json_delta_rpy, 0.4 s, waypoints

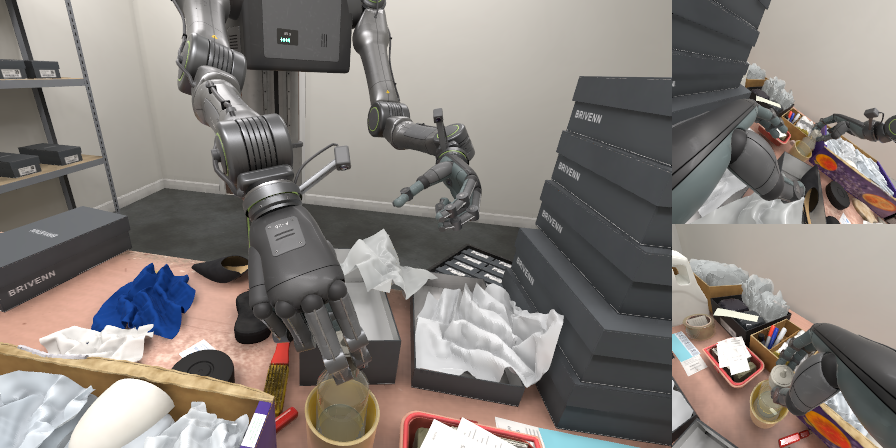R 918 -378 171, 20 28 -94, 92 -38 8, 32, tips 18 32 147, 28 81 149, 7 82 148, -12 51 67, -26 50 61. L 777 -117 234, 0 -91 -42, -100 1 -2, 85, tips 17 -4 148, 28 -107 149, 8 -107 149, -12 -48 79, -25 -46 71. Camera 1150 -556 449, -75 52 -41, 55 83 4

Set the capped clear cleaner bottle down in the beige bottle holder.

{"right": {"position": {"x": 0.0, "y": 0.1, "z": -1.6}, "rotation": {"roll": 0.0, "pitch": 0.1, "yaw": 0.0}, "grip": 0.29, "thumb": {"thumb_x": 0.0, "thumb_y": -1.1, "thumb_z": 0.0}, "index": {"index_x": -0.1, "index_y": 1.1, "index_z": 0.0}, "middle": {"middle_x": 0.0, "middle_y": 1.3, "middle_z": 0.2}, "ring": {"ring_x": -0.2, "ring_y": 0.3, "ring_z": -0.3}, "little": {"little_x": 0.5, "little_y": 0.0, "little_z": 0.1}}, "left": {"position": {"x": 0.4, "y": 0.1, "z": -0.1}, "thumb": {"thumb_x": 0.1, "thumb_y": 0.0, "thumb_z": 0.0}, "index": {"index_x": 0.0, "index_y": -0.2, "index_z": 0.0}, "middle": {"middle_x": 0.0, "middle_y": 0.2, "middle_z": 0.0}, "ring": {"ring_x": 0.0, "ring_y": -0.2, "ring_z": 0.2}, "little": {"little_x": 0.3, "little_y": 0.0, "little_z": 0.1}}}
